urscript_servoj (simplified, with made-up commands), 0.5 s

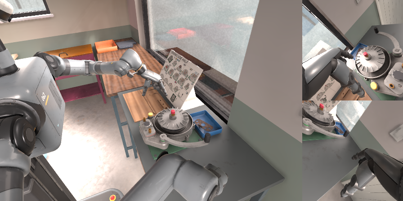R joints -2 73 -5 116 70 -55 1, 526 -377 161, 0 -2 -100, 91 41 -1, 70, tips 17 -13 122, 29 104 124, 6 44 75, -13 41 66. L joints 37 55 -39 126 43 -77 44, 551 116 230, 1 0 -100, -93 36 -1, 71, tips 17 13 122, 29 -105 124, 6 -44 75, -13 -41 67. Torso joints 761. Base. Camera 312 -575 702, 24 78 -58, 93 -35 -8
right: servoj([-0.0419, 1.2747, -0.0820, 2.0300, 1.2180, -0.9565, 0.0261])
right: rq_move(69)
right: set_thumb([0.017, -0.013, 0.122])
right: set_index([0.029, 0.104, 0.124])
right: set_middle([0.006, 0.044, 0.075])
right: set_ring([-0.013, 0.041, 0.066])
left: servoj([0.6385, 0.9533, -0.6869, 2.1991, 0.7493, -1.3486, 0.7618])
left: rq_move(67)
left: set_thumb([0.017, 0.013, 0.122])
left: set_index([0.029, -0.105, 0.124])
left: set_middle([0.006, -0.044, 0.075])
left: set_ring([-0.013, -0.041, 0.067])
set_torso([0.761])
set_base([0.000, 0.000, 0.0000])

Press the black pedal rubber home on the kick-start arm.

right: servoj([-0.0415, 1.2749, -0.0831, 2.0296, 1.2166, -0.9564, 0.0267])
right: rq_move(68)
right: set_thumb([0.017, -0.013, 0.121])
right: set_index([0.029, 0.105, 0.124])
left: servoj([0.5422, 1.0339, -0.6270, 2.2564, 0.7599, -1.3193, 0.7551])
left: rq_move(68)
left: set_ring([-0.013, -0.040, 0.067])
set_base([0.000, 0.000, -0.0002])
